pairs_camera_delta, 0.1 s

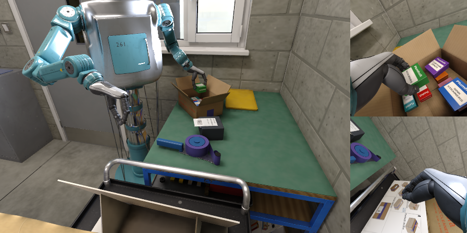R -176 13 630, 16 97 18, 93 -9 -35, 0, tips 15 41 124, 22 51 125, 5 50 125. L 158 -194 1232, 13 96 26, -92 21 -33, 48, tips 14 -15 125, 21 -78 126, 4 -78 125. Base. Camera 1409, -3 -87 -49

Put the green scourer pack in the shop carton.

R: position x=+0 y=+0 z=+0 thumb thumb_x=+1 thumb_y=+3 thumb_z=-1 index index_x=+0 index_y=-3 index_z=-1 middle middle_x=+0 middle_y=+0 middle_z=-1 | L: position x=+1 y=+6 z=+3 rotation rx=+0.0 ry=+0.4 rz=+0.2 grip=-15 thumb thumb_x=+1 thumb_y=-17 thumb_z=-2 index index_x=+0 index_y=+10 index_z=-1 middle middle_x=+0 middle_y=+6 middle_z=-1 | base forward=+0 left=+0 turn_left=+0.0
